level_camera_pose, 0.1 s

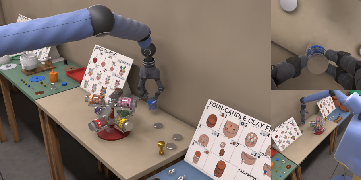R 50 786 1664, 4 100 5, -91 1 41, 30, tips 0 -25 175, 15 27 179, -15 28 179. Base. Camera 899, -2 41 91, 100 5 0
R513696666504600505409501541030t500500500i500500500m500500500 B500500500

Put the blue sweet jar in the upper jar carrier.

R508689660508598517408500540015t500525490i500476491m500475491 B500500501
